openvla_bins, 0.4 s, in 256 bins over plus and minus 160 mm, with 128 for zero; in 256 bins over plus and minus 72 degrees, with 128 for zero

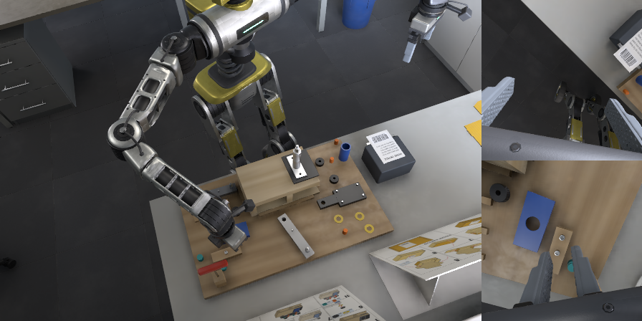R -25 221 1029, 16 46 87, 74 53 -41, 24. L 527 -341 1101, 11 54 84, -66 67 -34, 110. Base. Camera 1109, -10 -53 -84

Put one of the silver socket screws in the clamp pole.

132 150 163 128 128 128 54 128 128 128 128 128 128 255 128 128 128
